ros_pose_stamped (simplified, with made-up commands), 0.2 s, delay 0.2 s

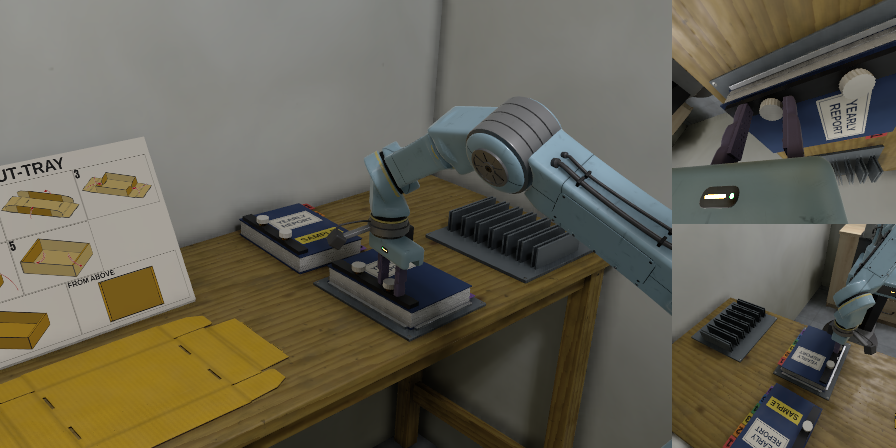R 709 -5 866, 0 0 -100, 98 -18 0, 37. Base. Camera -175 901 1531, 68 -61 -41, -66 -75 3
pose: {position: {x: 0.7088, y: -0.0046, z: 0.8664}, orientation: {x: 0.768, y: 0.641, z: 0.002, w: 0.000}}
gripper: {position: 0.0374}
base: {forward: 0.0000, left: 0.0000, turn_left: 0.000}

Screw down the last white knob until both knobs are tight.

pose: {position: {x: 0.7088, y: -0.0046, z: 0.8666}, orientation: {x: 0.767, y: 0.641, z: 0.002, w: 0.000}}
gripper: {position: 0.0000}
